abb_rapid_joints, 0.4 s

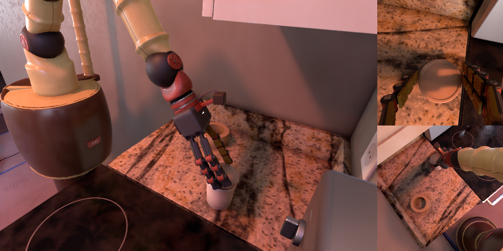R joints 5 35 5 105 95 6 68, 772 -28 111, 58 6 -81, 22 -97 9, 85. Torso joints 308. Camera 903 -422 474, -44 74 -51, 85 53 3
MoveAbsJ [4.5,34.9,5.0,104.8,94.9,6.1,68.0], vmax, fine, tool0;
g_MoveTo 84.7;
Set_torso [307.8];

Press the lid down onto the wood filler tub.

MoveAbsJ [4.5,33.4,8.8,102.8,98.3,6.1,64.5], vmax, fine, tool0;
g_MoveTo 65.8;
